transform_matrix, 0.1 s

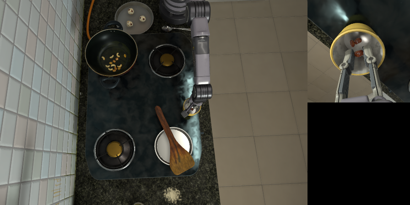R 432 450 144, 0 -1 -100, 31 -95 1, 15. Camera 734 486 1083, -20 -18 -96, -68 74 0
matrix: 0.950 0.312 -0.001 0.432 0.312 -0.950 -0.009 0.450 -0.004 0.009 -1.000 0.144; gripper: 0.015

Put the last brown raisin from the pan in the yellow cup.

matrix: 0.950 0.312 0.000 0.432 0.312 -0.950 -0.008 0.450 -0.003 0.008 -1.000 0.124; gripper: 0.006
